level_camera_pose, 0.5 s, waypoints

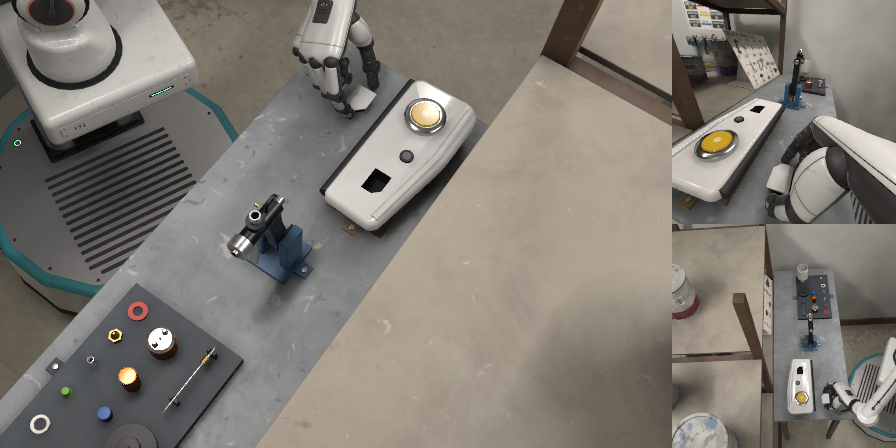R 103 1175 843, 40 87 -30, -56 -3 -83, 36, tips 21 26 177, 21 105 179, 9 62 105, -14 57 94, -31 55 84. Camera 1198, 5 89 45, 100 -5 0
R526794461540587470444497417036t500500500i500500500m500500500r500500500l500500500

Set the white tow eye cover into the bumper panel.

R526794461540587470444497417015t500507499i501489498m500500499l501501499
